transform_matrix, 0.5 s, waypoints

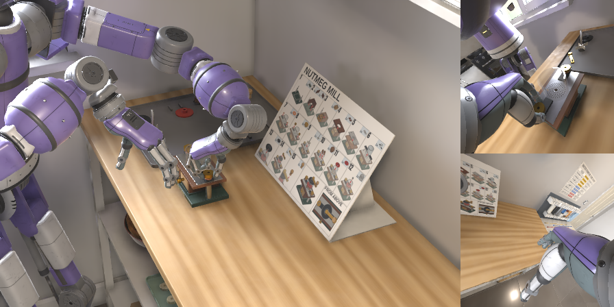R 458 -155 315, 0 0 -100, 100 0 0, 96, tips 15 -12 123, 21 106 124, 4 106 125, -13 107 122. L 443 189 90, -3 14 -99, 98 20 0, 20, tips 16 -29 124, 23 -65 125, 6 -63 124, -10 -41 57. Base. Camera 1050 -1219 1120, -31 79 -54, 93 36 0
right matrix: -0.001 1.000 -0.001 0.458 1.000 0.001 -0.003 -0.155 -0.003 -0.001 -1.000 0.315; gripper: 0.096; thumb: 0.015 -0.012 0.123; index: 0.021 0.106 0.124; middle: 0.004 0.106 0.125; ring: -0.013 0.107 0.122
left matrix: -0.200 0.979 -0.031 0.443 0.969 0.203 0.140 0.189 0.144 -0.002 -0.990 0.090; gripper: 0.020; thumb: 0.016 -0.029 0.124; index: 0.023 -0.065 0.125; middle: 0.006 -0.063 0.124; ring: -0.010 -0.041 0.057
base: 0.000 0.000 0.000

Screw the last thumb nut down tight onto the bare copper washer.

right matrix: -0.001 1.000 0.002 0.457 1.000 0.001 -0.002 -0.154 -0.002 0.002 -1.000 0.315
left matrix: -0.571 0.816 -0.092 0.442 0.806 0.578 0.125 0.190 0.155 -0.003 -0.988 0.089; gripper: 0.026; thumb: 0.016 -0.027 0.125; index: 0.023 -0.067 0.125; middle: 0.006 -0.066 0.125; ring: -0.010 -0.040 0.058
